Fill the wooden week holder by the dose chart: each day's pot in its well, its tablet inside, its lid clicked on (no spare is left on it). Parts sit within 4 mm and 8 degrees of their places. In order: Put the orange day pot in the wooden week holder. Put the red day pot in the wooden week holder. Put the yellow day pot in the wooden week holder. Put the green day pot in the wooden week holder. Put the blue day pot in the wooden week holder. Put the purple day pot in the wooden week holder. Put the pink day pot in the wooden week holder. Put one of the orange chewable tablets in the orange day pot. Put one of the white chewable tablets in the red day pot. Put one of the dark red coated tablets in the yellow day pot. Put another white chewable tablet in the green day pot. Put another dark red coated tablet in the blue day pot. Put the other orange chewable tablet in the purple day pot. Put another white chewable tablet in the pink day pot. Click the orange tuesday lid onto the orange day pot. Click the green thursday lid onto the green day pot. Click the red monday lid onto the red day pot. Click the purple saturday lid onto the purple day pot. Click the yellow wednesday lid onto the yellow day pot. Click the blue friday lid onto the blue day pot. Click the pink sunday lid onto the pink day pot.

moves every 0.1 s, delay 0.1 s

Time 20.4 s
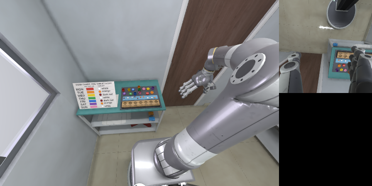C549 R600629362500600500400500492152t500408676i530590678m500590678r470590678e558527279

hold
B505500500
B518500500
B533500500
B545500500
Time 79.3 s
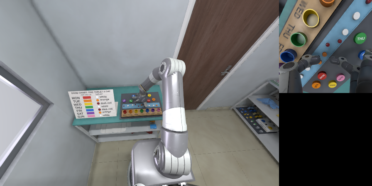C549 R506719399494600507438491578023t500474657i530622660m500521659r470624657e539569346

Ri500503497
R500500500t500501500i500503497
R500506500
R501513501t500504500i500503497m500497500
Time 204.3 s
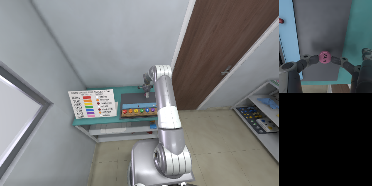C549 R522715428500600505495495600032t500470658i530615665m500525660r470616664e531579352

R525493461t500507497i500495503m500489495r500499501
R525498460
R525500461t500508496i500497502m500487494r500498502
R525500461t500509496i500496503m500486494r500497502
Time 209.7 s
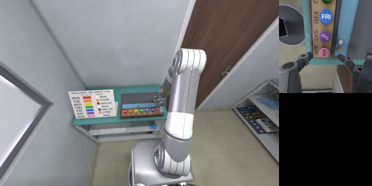C549 R551706380500600506495494600079t500448677i530625657m500550678r470624657e547551331

R493468507t500499499
R492468508499500500500
R493468508
R493468508499500500500
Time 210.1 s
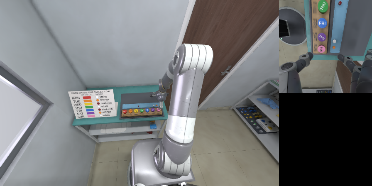C549 R548691383500600505495495600079t500448676i530624657m500550678r470625657e543543322

R493468508
R492468508499500500500
R492468508
R493468508499500500500
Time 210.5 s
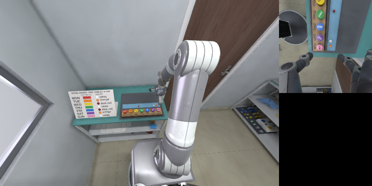C549 R545677387500600504495496600079t500447676i530624657m500550678r470625657e541538315

R493468508
R493468508499500500500
R492468508
R493471508499500500500
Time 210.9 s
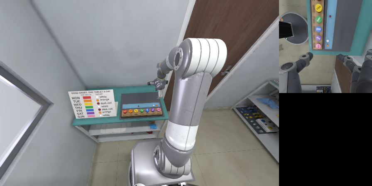C549 R542662390500600503495497600079t500447676i530624657m500550678r470625657e539535309

R493475508
R492487508499500500500
R492501508498500500500
R493514509
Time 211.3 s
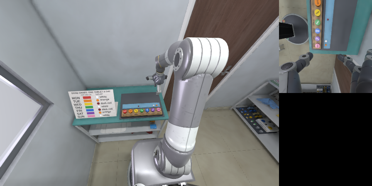C549 R538654394500600502494498600079t500447676i530624657m500550678r470625657e537533307

R493524509
R493530507
R492533507500500500500
R493533508
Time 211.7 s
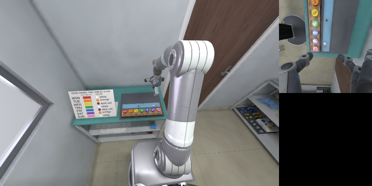C549 R535665397500600500495500600079t500447676i530624657m500550678r470625657e537538315

R494530507
R496521505
R497513502
R498507501
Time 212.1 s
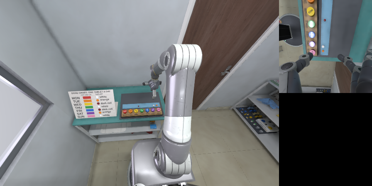C549 R533676400500600500495500600079t500447676i530624657m500550678r470625657e536544323

hold
hold
hold
hold
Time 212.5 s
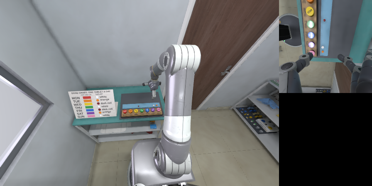C549 R533677400500600501495500600079t500447676i530624657m500550678r470625657e536544324

hold
hold
hold
hold
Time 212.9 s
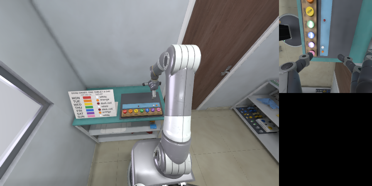C549 R533677400500600501495499600079t500447676i530624657m500550678r470625657e536544324

hold
hold
hold
hold
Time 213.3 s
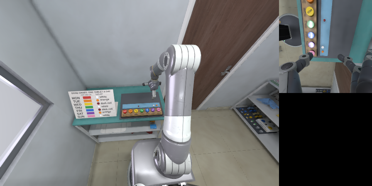C549 R533677400500600501495499600079t500447676i530624657m500550678r470625657e536544324

done
